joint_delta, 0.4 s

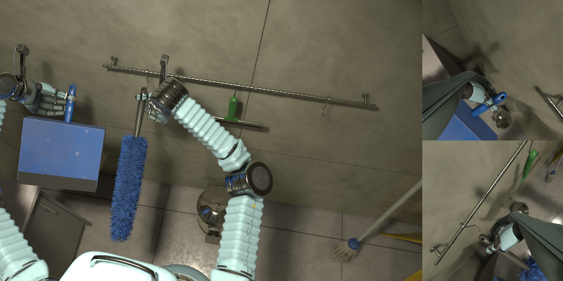R joints 82 29 -36 81 68 -95 154, 607 68 1245, 26 92 -31, 25 -37 -89, 13, tips 16 74 127, 25 103 127, 7 104 127, -11 104 122, -27 122 106. L joints 70 65 -28 74 83 -100 106, 599 281 1241, 12 -86 -49, -32 -50 80, 15, tips 15 -74 125, 24 -105 127, 7 -107 128, -11 -111 124, -28 -126 106. Torso joints 486. Camera 91 -145 2118, 41 1 -91, 5 -100 2

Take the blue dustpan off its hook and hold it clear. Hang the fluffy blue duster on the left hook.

R507488495445492520463487t501512496i499491498m500495499r500497499l500500500 L506498497493500493499485t503489497i499508498m500506498r500506498l499499500
